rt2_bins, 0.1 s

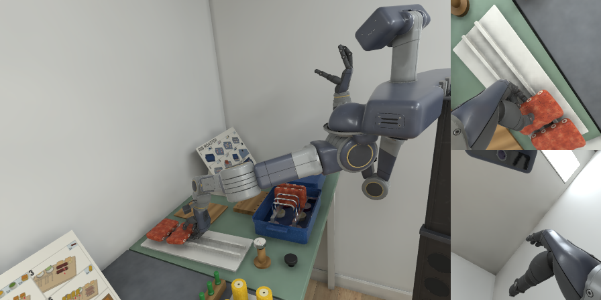R 335 -154 630, 66 14 74, -69 -27 67, 96, tips 15 -12 123, 21 106 124, 4 106 125, -13 107 122, -28 104 102. L 616 446 58, 75 31 -59, 54 22 81, 14, tips 15 -30 125, 15 -73 126, 7 -44 75, -10 -40 66, -21 -39 60. Base. Camera -214 872 694, 73 -60 -33, -66 -74 -13

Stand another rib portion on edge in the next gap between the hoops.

0 128 128 128 128 128 128 0 128 128 128 128 128 128 128 128 128 128 128 128 128 128 128 128 128 130 128 128 128 232 128 127 128 128 128 128 128 128 128 128 128 128 128 128 128 128 128 128
